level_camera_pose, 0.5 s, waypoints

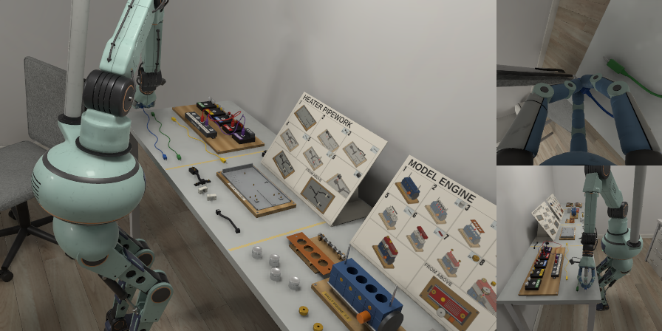R -382 755 1829, -27 72 64, 27 69 -67, 2, tips 0 -4 144, 11 4 146, -12 5 146. Base. Camera 807, 5 48 87, 100 -9 0
R404689707473572564527569433002t500500500i500500500m500500500 B500500500

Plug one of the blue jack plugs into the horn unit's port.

R407684706473572564528569434003t500510494i478491486m522492487
